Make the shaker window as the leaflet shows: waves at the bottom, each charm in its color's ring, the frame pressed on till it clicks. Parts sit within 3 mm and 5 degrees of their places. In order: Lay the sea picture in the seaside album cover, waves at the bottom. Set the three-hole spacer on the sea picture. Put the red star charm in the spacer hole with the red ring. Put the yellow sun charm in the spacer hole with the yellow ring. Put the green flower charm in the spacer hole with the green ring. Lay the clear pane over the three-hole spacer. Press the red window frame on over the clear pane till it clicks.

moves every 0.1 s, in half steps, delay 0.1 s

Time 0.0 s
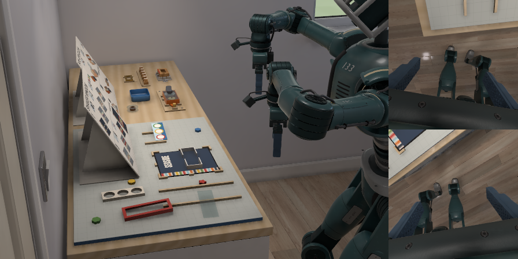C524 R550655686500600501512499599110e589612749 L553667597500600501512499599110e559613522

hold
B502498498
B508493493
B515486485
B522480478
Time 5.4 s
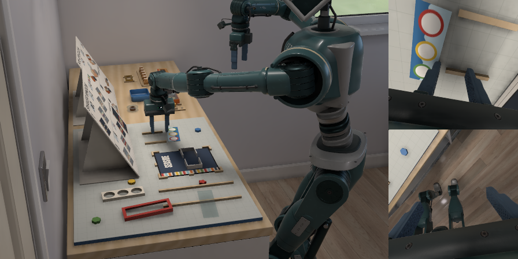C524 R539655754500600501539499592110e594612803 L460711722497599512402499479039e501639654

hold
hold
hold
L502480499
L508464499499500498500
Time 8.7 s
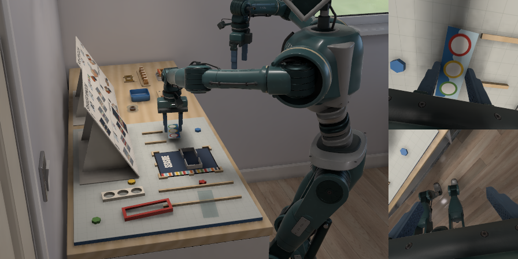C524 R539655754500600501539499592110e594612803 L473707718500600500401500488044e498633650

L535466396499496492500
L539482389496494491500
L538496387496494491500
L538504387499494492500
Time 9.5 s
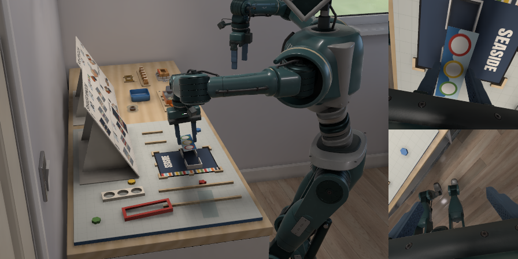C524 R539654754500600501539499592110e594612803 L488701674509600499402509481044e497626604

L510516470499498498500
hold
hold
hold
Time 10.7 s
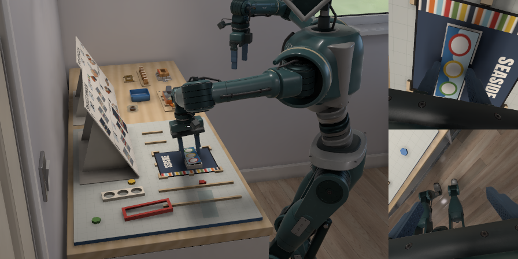C524 R539654754500600501539499592110e594612803 L490708666511599498403511479044e498628599

L500504500503500514500
L502506499501500515500
L503512501
L502516499501500502500
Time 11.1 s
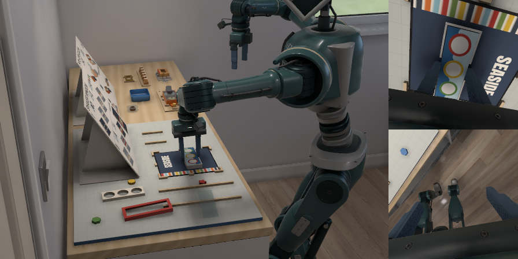C524 R539654754500600501539499592110e594612803 L490709666501600499402501479044e499628598

L500514500
L500508500
hold
L500502500
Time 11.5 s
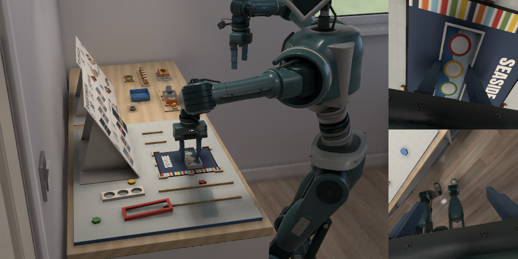C524 R539654754500600501539499592110e594612803 L490712667500600499402500479044e499629598

hold
hold
L500502500500500500510
L500502500500500500506
hold
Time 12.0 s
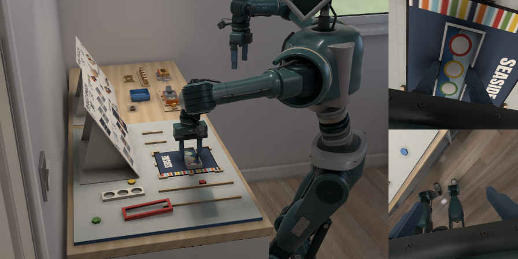C524 R539654754500600501539499592110e594612803 L490712667500600500402500479051e499629598

hold
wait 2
L499474496
L494448490499504498500
L471442464500524500500
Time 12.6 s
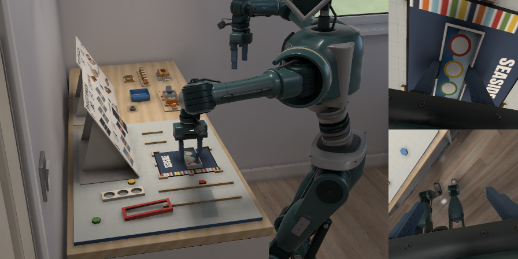C524 R539655754500600501539499592110e594612803 L490710666500600500402500479050e499629597

L450454436500546500510
L437468419500558500500
L432482412500562500500e530488450
L432492412500562500500
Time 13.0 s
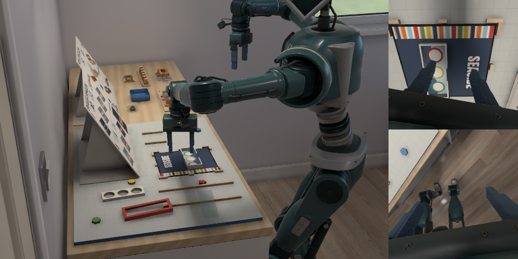C524 R539654754500600501539499592110e594612803 L481699654500600500400500509060e504624586

L432498412500564500500
L430500411500566500500
L427500415500568500500
L424500418500562500500
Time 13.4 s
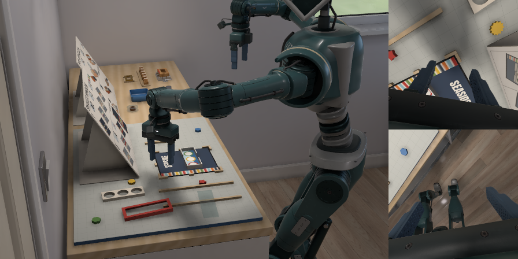C524 R539654754500600501539499592110e594612803 L465698634500600500416500554060e510624577

L419502424498556501500
L418512431498556501500
L421522438500558500500
L437528453500548500500
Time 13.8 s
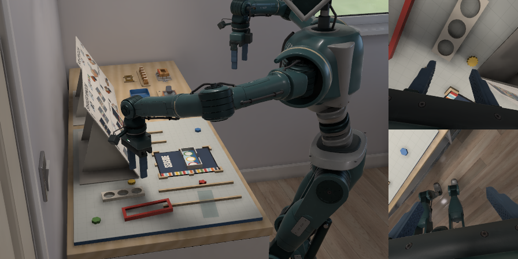C524 R539654754500600501539499592110e594612803 L448699617500600500447500585060e509626578

L458528469498534501500
L478518487498520501500
L493506498
hold
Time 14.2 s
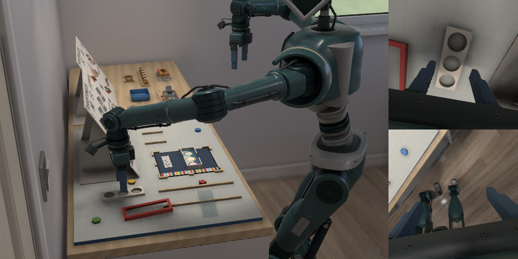C524 R539655754500600501539499592110e594612803 L438705609501600500472500596060e506629584

L500500500
L500504500
L501518497e499500503
L504532494
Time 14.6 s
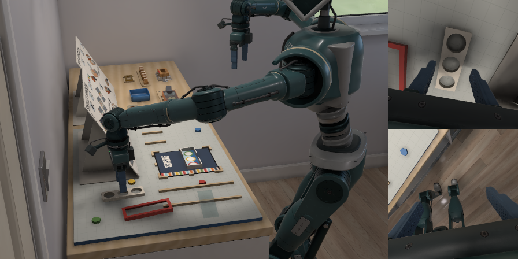C524 R539654754500600501539499592110e594612803 L438705609500600500473500596060e505629584

L503532497
L502526499
L500514500
hold
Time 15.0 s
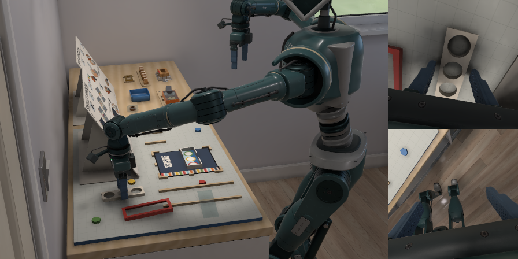C524 R539654754500600501539499592110e594612803 L439711608500600500472500596060e505631585

hold
L500500500501500502472
hold
hold
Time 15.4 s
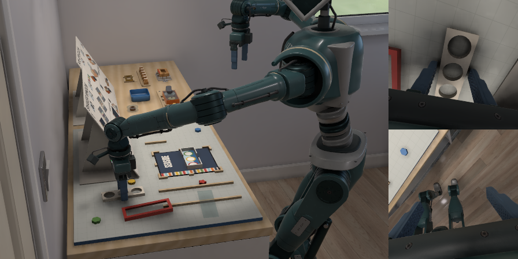C524 R539655754500600501539499592110e594612803 L439712608500600500473500596051e505631585

hold
hold
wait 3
L503474503500498500500
L511448511499492498500
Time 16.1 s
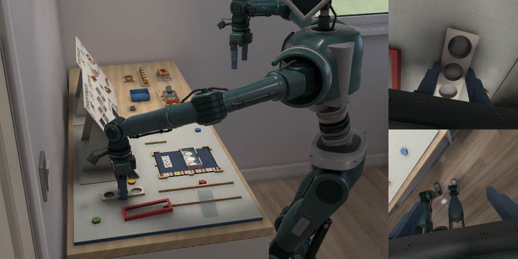C524 R539654754500600501539499592110e594612803 L439712608500600500472500596044e505631585

L533444535497472499500
L555454560496452500500
L568466572496442500500
L572476577497440499500
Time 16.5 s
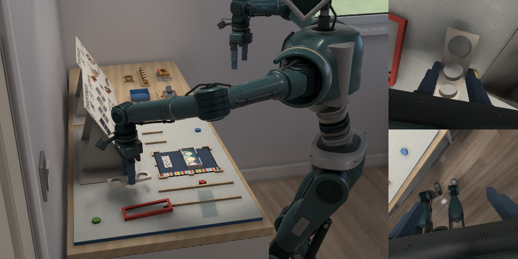C524 R539654754500600501539499592110e594612803 L446701616500600498454502589044e508626581

L575486578497438497500e498484505
L576494580497438497500e491486514
L576500582497438497500e485492523
L576502582497438497500
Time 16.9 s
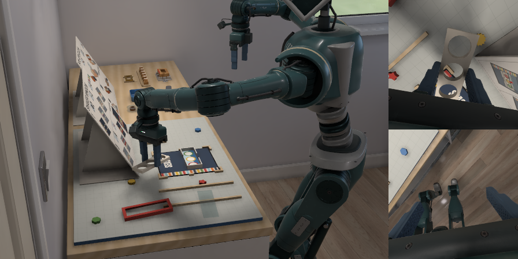C524 R539655754500600501539499592110e594612803 L462697633502600496419504558044e508623581

L576506582498438494500
L575510583498438494500
L571520578499440496500
L566524571499444496500
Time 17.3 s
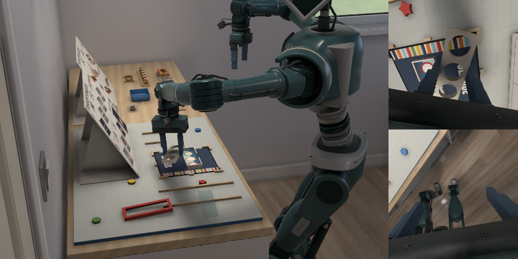C524 R539654754500600501539499592110e594612803 L478699652508600496402508515044e503623589

L554524556499456496500e482506541
L537520541501468497500
L519512521502482499500
hold
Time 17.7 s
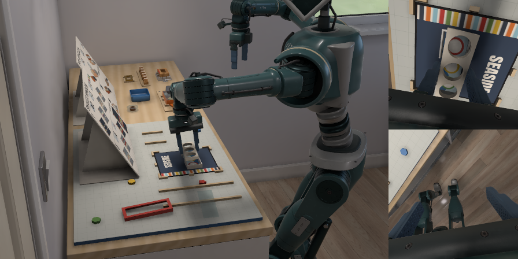C524 R539654754500600501539499592110e594612803 L490704665511599498402511482044e499625597

hold
hold
hold
L500500500
L501504502
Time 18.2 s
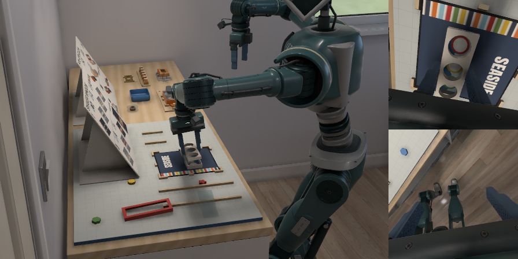C524 R539655754500600501539499592110e594612803 L491704666511599499403511479044e499625597

L501512502
L500516500
L500514500
L499508503
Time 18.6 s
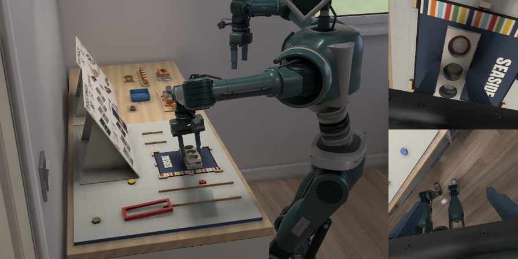C524 R539655754500600501539499592110e594612803 L491707666511599499403511479044e499626598

L495504504
L495502504501500504500
L496502501502500510500
L498504501502500512500
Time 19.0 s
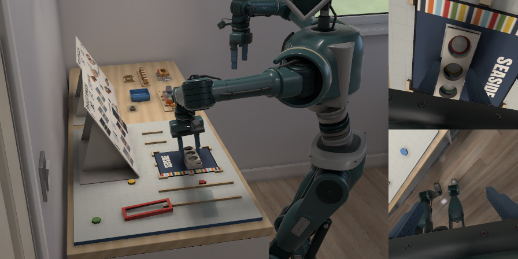C524 R539654754500600501539499592110e594612803 L490708666509600499403509479044e499627598

L501504502503500514500
L503506501502500512500
L503510501
L502514499
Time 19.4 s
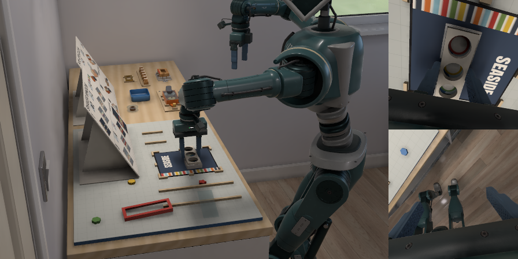C524 R539654754500600501539499592110e594612803 L490709666500600501402500479044e499627597

L500512500
L500508500
hold
hold
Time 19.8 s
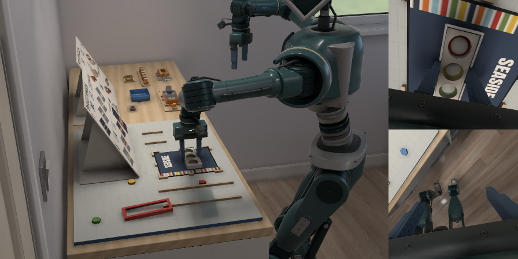C524 R539654754500600501539499592110e594612803 L490711666500600500402500479044e499628597

L500500500500500500510
L500500500500500500506
hold
hold
hold
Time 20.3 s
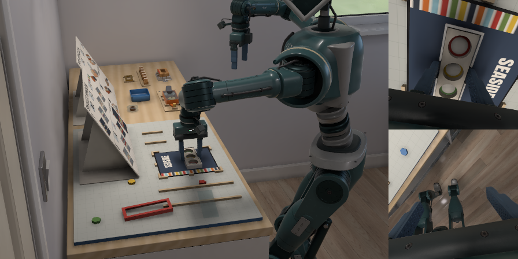C524 R539655754500600501539499592110e594612803 L490711666500600500402500479050e499628597

hold
L500474496
L503450486500502500500
L510448453500506500500
L520462417500512500483e543476421
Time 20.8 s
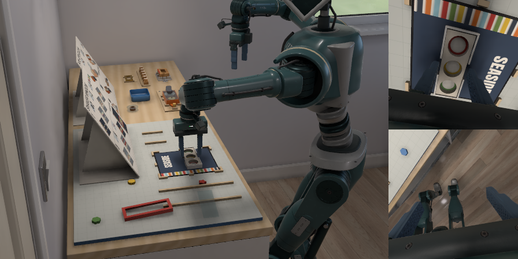C524 R539655754500600501539499592110e594612803 L490706665500600501402500480050e500625595

L525480398500514500500e559490407
L526494396499516498500
L526508396499516498500
L523516403500514500500
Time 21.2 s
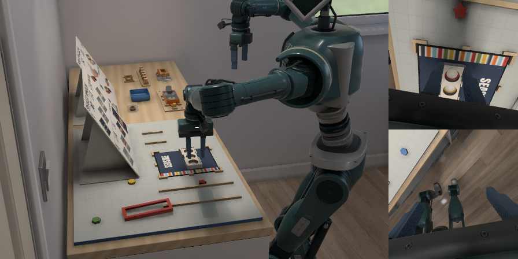C524 R539655754500600501539500592110e594612803 L495700644500600501400500490033e512623575

L519522422498512501500
L514524447497508499500
L505516474
L501506491
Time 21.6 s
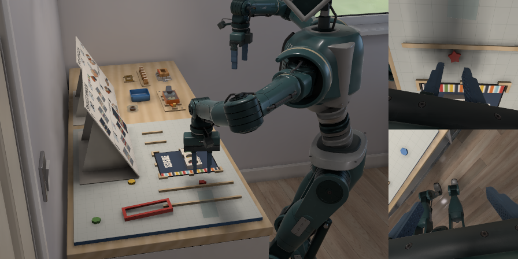C524 R539654754500600501539499592110e594612803 L500705627500600500400500499033e527627561

L499500498500500500500
L500500500
L501502502
L500514500500498500500
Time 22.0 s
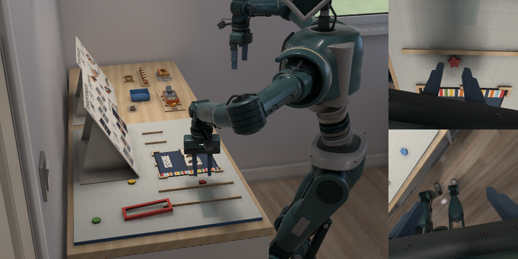C524 R539654754500600501539499592110e594612803 L500705626500600500400500499033e528627561

L499526498500496500500
L499528496500496500500
L502524499
L500512500
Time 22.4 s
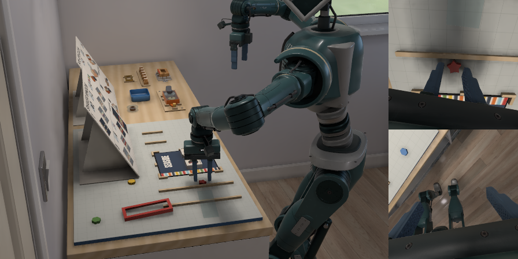C524 R539654754500600501539499592110e594612803 L500711625500600500400500497033e527628561

hold
L500500500
L500500500500500500485
hold
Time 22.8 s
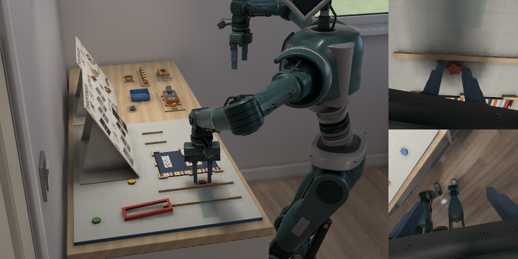C524 R539654754500600501539499592110e594612803 L500711626500600500400500497031e526628562

hold
hold
hold
L500500500500500500493
L500500500500500500504
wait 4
L500472504500502500500
L496444517500508500500
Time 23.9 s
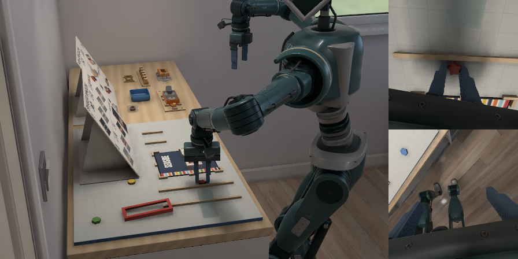C524 R539654754500600501539499592110e594612803 L500711625500600500400500497023e526628562

L488446552500522500500
L481462589500536500500e423472566
L474484606498544501500
L476504604500544500500
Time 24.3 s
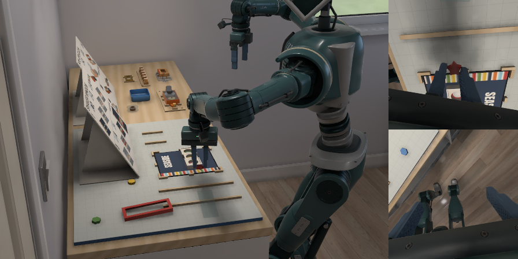C524 R539654754500600501539499592110e594611803 L497701637500600500401500513023e518625568

L483520584502534499500
L489522560503524501500
L494516530
L497506510500504500500
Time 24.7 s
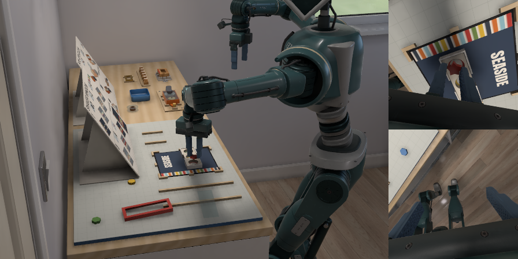C524 R539655754500600501539499592110e594611803 L493704656500600500408500539023e504624586

hold
hold
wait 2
L501500497
hold
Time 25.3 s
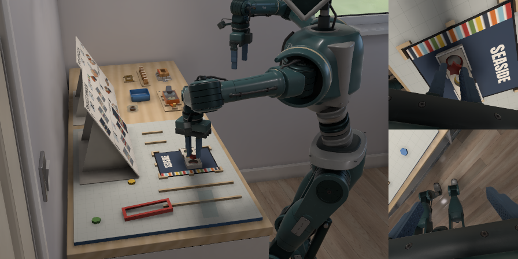C524 R539654754500600501539499592110e594611803 L493704657500600500409500541023e504624588

L499500498
hold
hold
hold
L500510500
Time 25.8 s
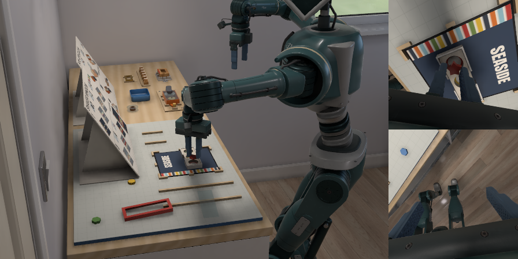C524 R539655754500600501539499592110e594611803 L493704656500600500409500541023e504624587

L500518500
L500518500
L500514500
hold
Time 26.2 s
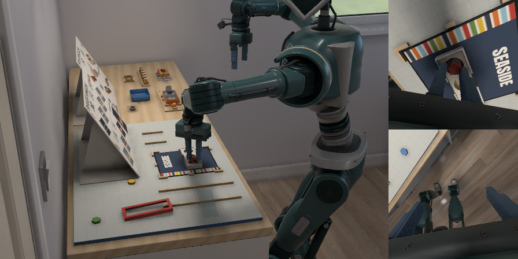C524 R539655754500600501539499592110e594611803 L493707656500600500409500541023e503625588

hold
hold
L500500500500500500508
hold
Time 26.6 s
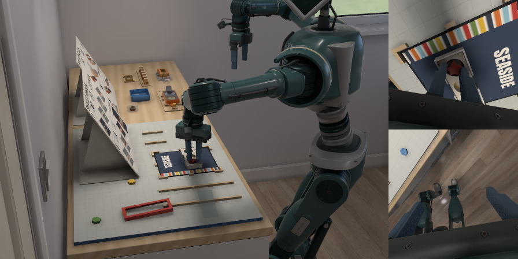C524 R539654754500600501539499592110e594611803 L493708656500600500409500541023e503626588

L500500500500500500510
L500500500500500500506
hold
hold
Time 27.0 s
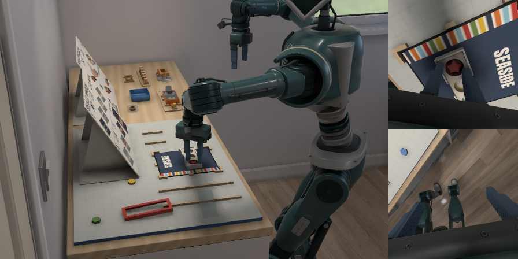C524 R539654754500600501539499592110e594611803 L493708656500600500409500541030e503626588

hold
hold
L488478492502494499500
L472458478504488499500
L445460457506480498500
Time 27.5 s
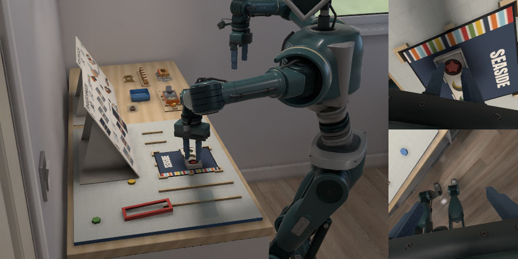C524 R539655754500600501539499592110e594611803 L491705655500600501407500538029e504625587

L421472438507470497509
L411484429510462498500e530496461
L408492428512460498500
L404496430513458499500
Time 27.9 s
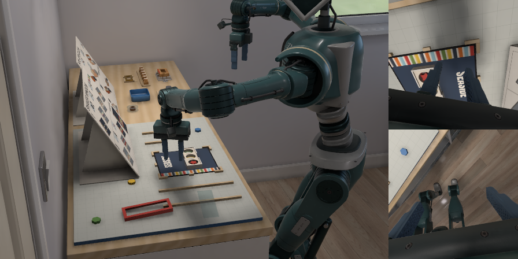C524 R539655754500600501539499592110e594611803 L474699641501600508401500515038e510623577

L401500433511456502500
L398506451511460502500
L397512473509466501500
L420526492507472502500
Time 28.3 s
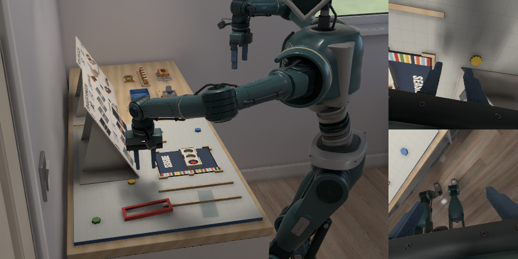C524 R539654754500600501539499592110e594611803 L452700628498598517401501483038e512625575

L450536504505478502500
L477526507503488503500
hold
L498500501
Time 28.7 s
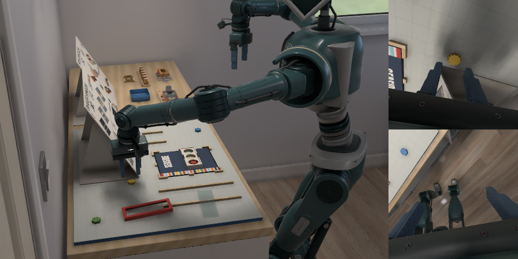C524 R539654754500600501539499592110e594611803 L443705628494598520404501470038e507628581

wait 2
L501500502
hold
L501500502
L501500502
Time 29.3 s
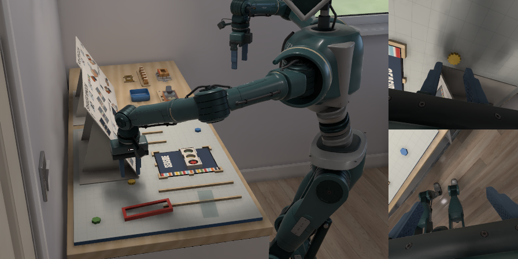C524 R539654754500600501539499592110e594611803 L443705628494598520404500471038e507628581

L501500502
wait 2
L501512497500510500500
L502526495500518500500
L503530497500512500500
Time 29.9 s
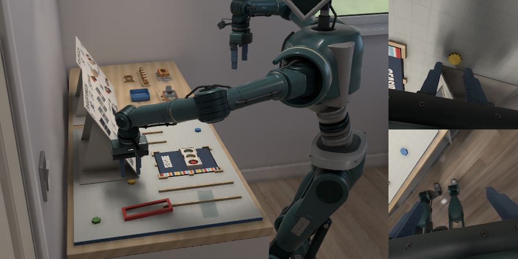C524 R539654754500600501539499592110e594611803 L443706628494598520404500474038e507629582

L502524499500504500500
L502512499
hold
L500500500
